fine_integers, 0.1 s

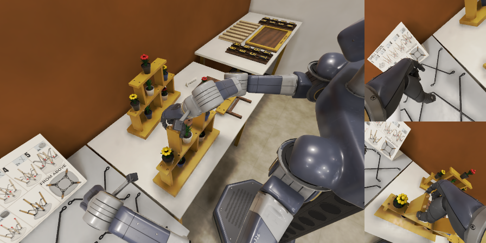R 467 197 321, 0 0 -100, 100 -3 0, 35, tips 15 13 124, 16 80 126, 7 45 62, -10 42 56, -22 41 51. L 542 500 192, 0 0 -100, -100 8 0, 52, tips 15 -1 124, 15 -92 125, 6 -44 74, -10 -40 66, -22 -39 60. Base. Camera 202 530 846, 37 -55 -74, -84 -54 -2
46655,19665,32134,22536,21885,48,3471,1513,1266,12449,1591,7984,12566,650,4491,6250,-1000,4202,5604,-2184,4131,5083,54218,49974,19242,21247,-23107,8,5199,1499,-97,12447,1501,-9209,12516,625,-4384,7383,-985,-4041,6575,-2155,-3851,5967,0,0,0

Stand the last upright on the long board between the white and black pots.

46617,19633,31160,22556,21904,119,1980,1631,3303,12153,1737,5977,12260,652,4498,6249,-1049,4153,5661,-2145,4133,5071,54237,49956,19237,21246,-23106,11,5206,1540,-123,12432,1504,-9228,12515,626,-4397,7365,-987,-4041,6564,-2132,-3852,5969,1,14,-2
